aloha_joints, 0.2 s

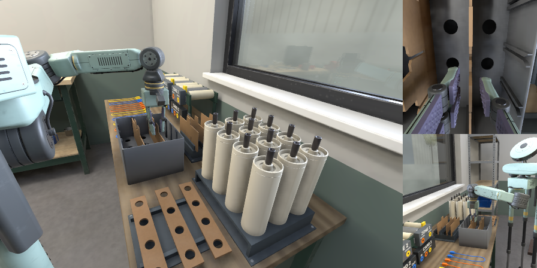R joints -46 101 76 123 73 96 62, 597 -113 101, 0 0 -100, 63 -77 0, 24. Torso joints 605. Base. Camera -2 -407 403, 88 18 -44, 22 -97 5
[-0.809, 1.761, 1.324, 2.140, 1.273, 1.670, 1.085, 0.20, 0.605, 0.000, 0.000, 0.000]

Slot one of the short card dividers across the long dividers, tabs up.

[-0.808, 1.779, 1.294, 2.125, 1.243, 1.689, 1.089, 0.20, 0.605, 0.000, 0.000, 0.000]
